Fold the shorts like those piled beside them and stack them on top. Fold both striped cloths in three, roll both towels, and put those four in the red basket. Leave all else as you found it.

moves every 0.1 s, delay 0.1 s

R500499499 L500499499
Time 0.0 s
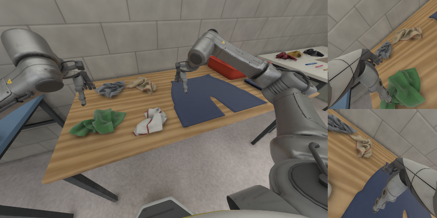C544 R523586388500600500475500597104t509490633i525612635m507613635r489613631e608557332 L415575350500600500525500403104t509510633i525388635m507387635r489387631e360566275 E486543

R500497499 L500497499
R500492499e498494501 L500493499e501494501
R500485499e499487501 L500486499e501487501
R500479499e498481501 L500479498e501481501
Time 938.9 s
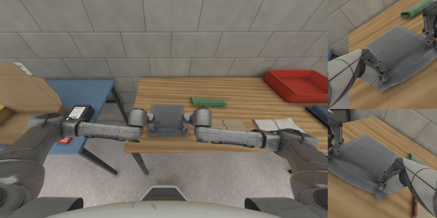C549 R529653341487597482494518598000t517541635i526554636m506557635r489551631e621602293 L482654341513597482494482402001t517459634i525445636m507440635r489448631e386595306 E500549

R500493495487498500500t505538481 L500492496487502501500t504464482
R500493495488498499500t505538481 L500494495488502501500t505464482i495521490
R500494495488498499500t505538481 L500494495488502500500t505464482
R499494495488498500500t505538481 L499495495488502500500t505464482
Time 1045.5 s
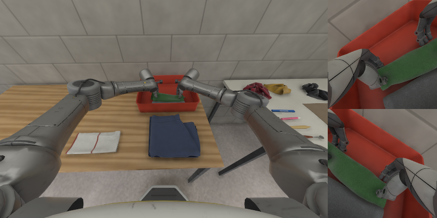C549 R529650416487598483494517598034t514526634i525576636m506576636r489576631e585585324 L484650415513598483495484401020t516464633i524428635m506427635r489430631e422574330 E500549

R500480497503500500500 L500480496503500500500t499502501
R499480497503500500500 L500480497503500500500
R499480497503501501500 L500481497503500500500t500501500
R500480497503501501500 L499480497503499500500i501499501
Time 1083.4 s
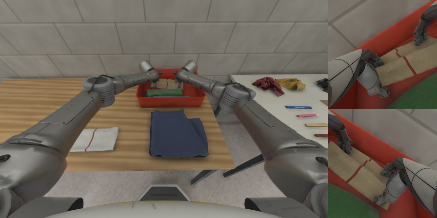C549 R527639437486599501498499600068t512510634i525591636m507596635r489596631e572580329 L484639437514599500496501400078t511496634i524402635m506402635r489402631e436572332 E500549

Rt500503500i500496500m500494500r500491500 Lm501501500
Rt499501500r500492500 Lm501501501
Ri500497500m500496500r500494500
Ri500498500m500496500r500495500
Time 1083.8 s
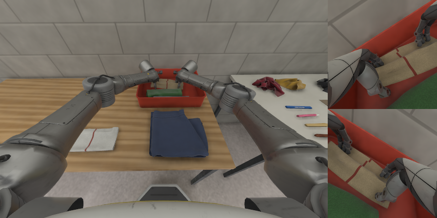C549 R527639437486599501498499600054t513517634i525585636m507590635r489585631e572580329 L484639437514599500496501400077t511496634i524402635m507402635r489402631e436572332 E500549

Ri500498500 Lm500501500
Rm500497500r500497500
Ri500498500r500498500
Rm500498500r500498500 Lm499500500
Rt500501500m500498500
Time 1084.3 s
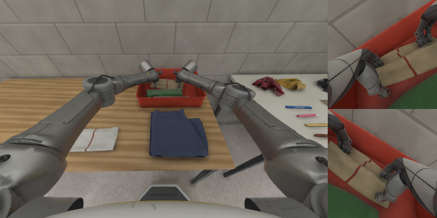C549 R527639437486599501498499600051t513517634i525582636m507586635r489579631e572580329 L484639437514599501496501400077t511496634i524402635m507403635r489402631e436572332 E500549

Ri500499500r500499500
Rm500498500r500499500
Ri500499500r500499500
Rt500501500r500499500
Ri500499500m500499500r500499500
Rr500499500
Rt500501500i500499500m500499500r500499500
Lm500499500
Rt500501500i500499500m500499500r500499500
Rt500501500
Rm500498500
R500498498t500501500i500499500r500499500
R500496498 L500496497
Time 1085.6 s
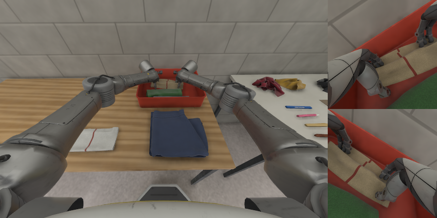C549 R527639437486599501498499600045t513519634i525578636m507582635r489575631e572580329 L484639437514599501496501400077t511496634i524402635m506402635r489402631e436572332 E500549

R500494498t500502500 L500494497
R500493498i500499500m500499500r500499500 L500492497
R499492497i500503500r500506500 L499492496
R499492497501500500500t500497500i500507500m500503501r500511500 L499492496501500500500e501495502
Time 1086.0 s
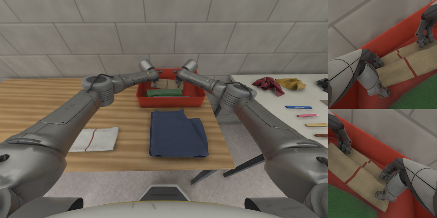C549 R527637437486599501498499600042t514520634i525577636m507581635r489574631e573579329 L484637437514599500496501400077t511496634i524402635m506402635r489402631e435572332 E500549

R500489497t499493500i500510500m500507501r500513500 L500490496
R500483496501500500500t498490500i500511500m500510500r500512500 L501482495501500500500
R500476494502500500500t498489500i500511500m500511500r500511500e510489502 L499476494501500500500
R500472494t498490500i500510500m500510500r500510500 L499472493502500500500
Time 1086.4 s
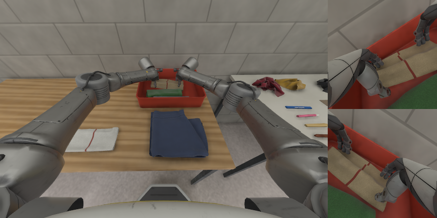C549 R527632436486599502498498600060t512513634i525589636m507589636r489590631e575578329 L484632436514599502496502400077t511496634i524402635m506402635r489402631e432569333 E500549

R500472494501500500500m500507500 L499472493
R500473494501500500500 L500472493501500500500
R500477494 L500477494501500500500
R500486496501500500500 L500487496
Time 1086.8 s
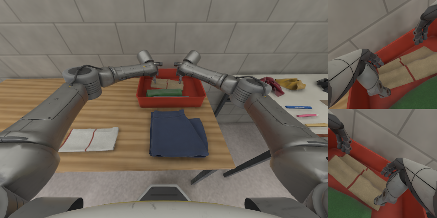C549 R527621434486599505498495600077t511504635i525597636m507597636r489598631e581572329 L484621434514599504497505400077t511496634i524402635m506402635r489402631e425563333 E500549

hold
hold
hold
R501504500i500498500m500497500r500497500 L494504502t501496500i500504500m500503500r500503500
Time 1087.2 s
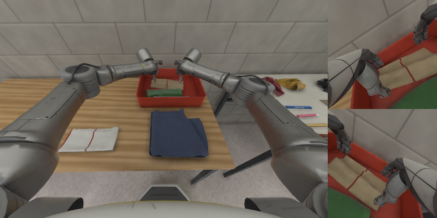C549 R527619434486599505498495600077t511504634i525597636m507598636r489598631e583571329 L484619434513599504496505400077t511496634i524402635m506402635r489402631e424561333 E500549

R502509501t501503500i500496500m500495500r500495500 L489508505t501493500i500507500m500506500r500506500
R501512502499500500500t501506500 L491512508t502490500i500510500m500509500r500509500
R500511503t501508500i500496500m500495500r500495500 L497512508t502490500i500511500m500510500r500511500
R500511503t500502500i500496500m500496500 L500511508t501495500i500505500m500510500r500506500
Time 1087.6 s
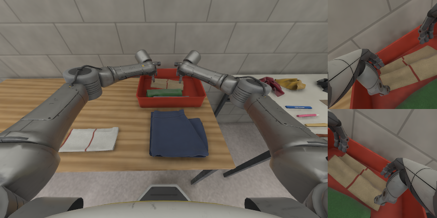C549 R528623435486599504498496600069t512508634i525594636m507593636r489593631e581573329 L481623437514599504496505400061t512487634i524411635m506409635r489409631e425563333 E500549

R500511502t500502500i500496500 L500510507t500497500i500505500m500505500r500505500
R500511502500500500500i500499500 L500510507t500497500m500504500r500504500
R501511502t500511499i500495500m500497499 L500511506t500501500i501500500m500501500r500503500
R500511500t500500499i500499500m500500499 L500511503t500494500i500503500m500503500
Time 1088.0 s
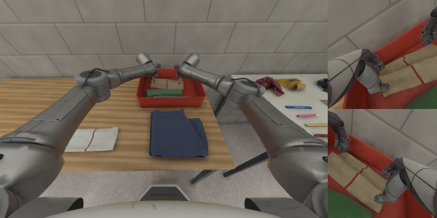C549 R528628437486599504498496600062t512511634i525590636m507590636r489590631e578575330 L481628441514599504496504400049t513482634i524417635m506417635r489417631e433566333 E500549

R499511499t500502500i500498500m500499500 L500511500t500499500i500501500m500501500
R500511498t499496500i500502500m500501501 L499511498t500497500
R500511498m500501500 L499511497t500501500
R499511498m500501500 L500511496
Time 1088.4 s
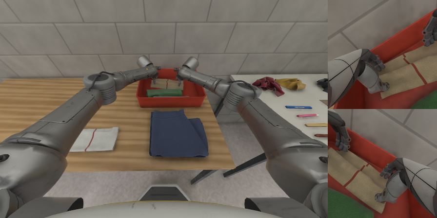C549 R528633437486599504498496600059t512513634i525588636m507589636r489590631e576577329 L481633442514599504496505400046t514480634i525418635m506419635r489417631e438570333 E500549

R499511498 L500511496
R500509498 L499508497
R500506498 L500505497
R500504498 L499504496t500499500
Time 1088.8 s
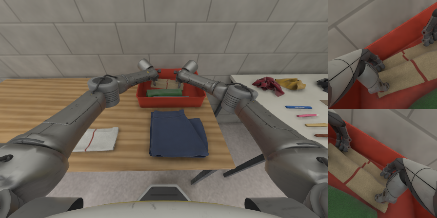C549 R528638437486599504498496600061t512513634i525589636m507590635r489590631e574580329 L481638442514599504496505400047t513481634i525418635m506419635r489417631e441573332 E500549

R500504498 L499504496
hold
R500502498 L499502496
hold
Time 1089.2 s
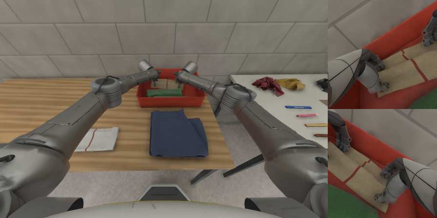C549 R528639438486599504498496600060t512513634i525589636m507590635r489590631e573581329 L481639443513599504496505400046t514480634i525418635m506419635r489417631e443574333 E500549

Lt500500501
hold
L499502494t500501501e497499501
Rt500498500 L499502491
L499502490
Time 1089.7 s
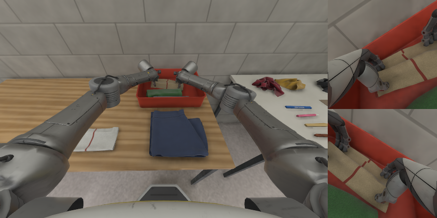C549 R528639438486599504498496600060t512513634i525589636m507590635r489590631e573581329 L481639442513599504496505400044t514478634i525418635m506419635r489417631e441573333 E500549

L500502489t499504500
L500502489t499505500
L500502489
L499502490t499505500
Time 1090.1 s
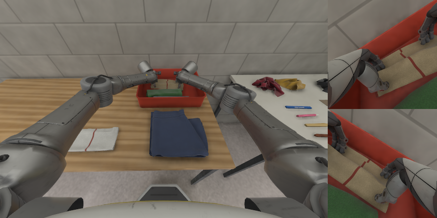C549 R528639438486599504498496600061t512513634i525589636m507590635r489590631e573581329 L481639439513599504496505400044t514478634i525418635m506419635r489417631e434572333 E500549

L499502490t499505500
hold
Rt500498500 Lt499505501
hold
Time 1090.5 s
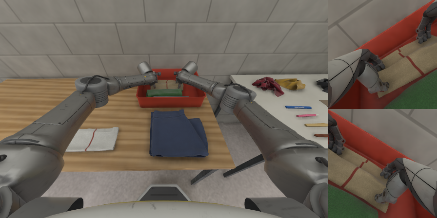C549 R528639438486599504498496600061t512513634i525589636m507590635r489590631e573581329 L481639436513599504496505400046t514480634i525418635m506419635r489417631e430572332 E500549

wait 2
R500501499500500500500t499494500i500504500m500503500r500503500 L500502499t499508500i500497500m500496500r500497500
R500501501t498490500i500507500m500507500r500507500 L500502500t498513500i500493500m500493500r500493500
R500501501t498486500i500509500m500509500r500509500 L500502501500500500500t497517499i500490500m500490500r500490500
R500501501t498488500 L500502501t497520498i500489500m500489500r500489500
